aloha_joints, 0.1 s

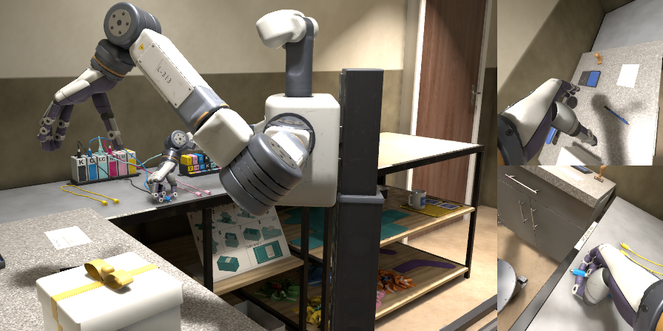R joints 51 61 -57 106 98 -61 -14, 479 -200 -1, -24 18 -96, 60 80 0, 2, tips 18 34 106, 19 57 107, 6 44 70, -10 40 62, -21 40 56. L joints 98 88 -53 108 91 -98 20, 420 460 315, 0 0 -100, -100 0 0, 96, tips 15 12 123, 21 -106 124, 4 -106 125, -13 -107 122, -28 -104 102. Torso joints 576. Base. Camera 38 1239 458, 11 -97 -22, -99 -12 0
[1.704, 1.530, -0.926, 1.881, 1.592, -1.704, 0.348, 1.00, 0.015, 0.012, 0.123, 0.021, -0.106, 0.124, 0.004, -0.106, 0.125, -0.013, -0.107, 0.122, -0.028, -0.104, 0.102, 0.892, 1.069, -0.999, 1.856, 1.707, -1.056, -0.250, 0.02, 0.018, 0.034, 0.106, 0.019, 0.057, 0.107, 0.006, 0.044, 0.070, -0.010, 0.040, 0.062, -0.021, 0.040, 0.056, 0.576, 0.000, 0.000, 0.000]

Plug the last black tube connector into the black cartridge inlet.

[1.704, 1.529, -0.926, 1.881, 1.592, -1.704, 0.347, 1.00, 0.015, 0.012, 0.123, 0.021, -0.106, 0.124, 0.004, -0.106, 0.125, -0.013, -0.107, 0.122, -0.028, -0.104, 0.102, 0.892, 1.070, -0.999, 1.856, 1.707, -1.057, -0.250, 0.00, 0.019, 0.043, 0.102, 0.020, 0.049, 0.103, 0.006, 0.044, 0.067, -0.010, 0.040, 0.059, -0.021, 0.040, 0.054, 0.576, 0.000, 0.000, 0.000]
